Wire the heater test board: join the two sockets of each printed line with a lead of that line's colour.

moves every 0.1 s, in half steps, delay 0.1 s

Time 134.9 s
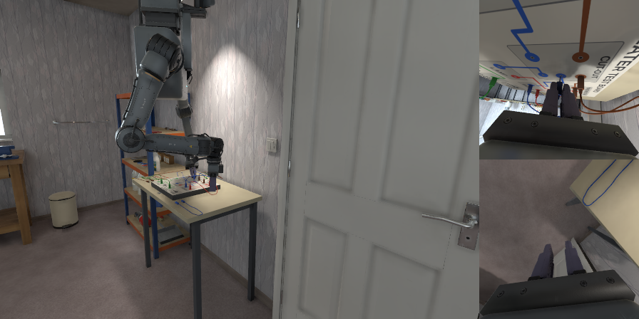C512 R467595523496600502493497600025e396528473 L418623675528570435592500539012e402503674

L500508500
hold
hold
hold
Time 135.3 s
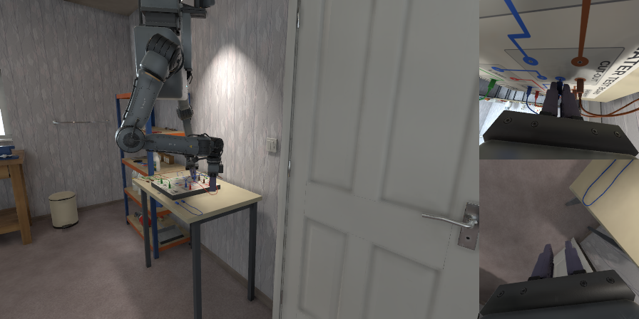C512 R467595523496600502493497600025e396528473 L418625675528570434592500539012e404505673

L499508498503500501500
L498516496504500503500
L498520496
L498522496
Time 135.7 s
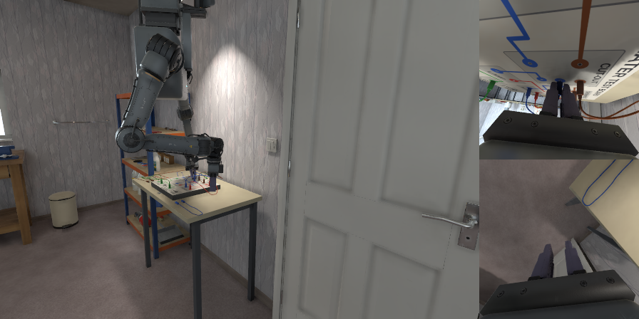C512 R467595524496600503493497600025e396528473 L418626675528571435592500539012e404506672

hold
hold
hold
L499506498
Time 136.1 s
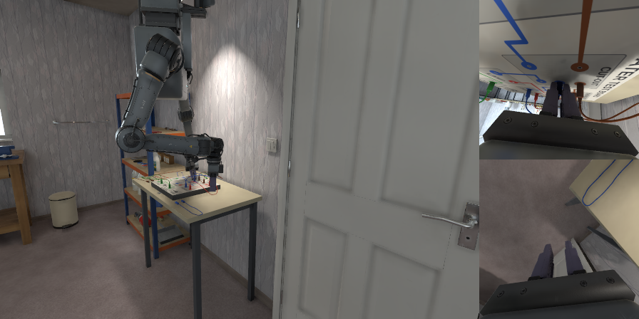C512 R467595524496600503493497600025e396528473 L418627675528570434592500539012e405509670

L502500499
L502498499
hold
hold
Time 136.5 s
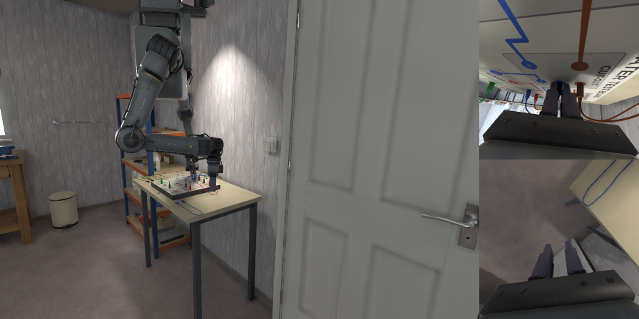C512 R467595523496600502493497600025e396528473 L418627675527572436592500539012e404507672

L500498500500500500514
hold
hold
hold
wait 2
